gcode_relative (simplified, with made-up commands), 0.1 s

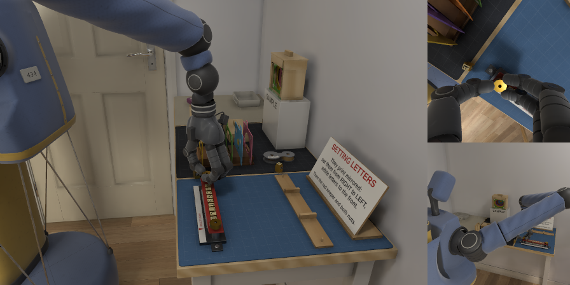R 721 -268 45, 2 2 -100, 73 -69 1, 12, tips 0 -19 159, 15 16 160, -15 15 160. Base. Camera 792 -1012 481, -6 91 -41, 100 7 0

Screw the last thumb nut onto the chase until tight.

G91 G1 X-0.3 Y0.0 Z-1.4 A0.0 B0.0 C0.0 S0.0
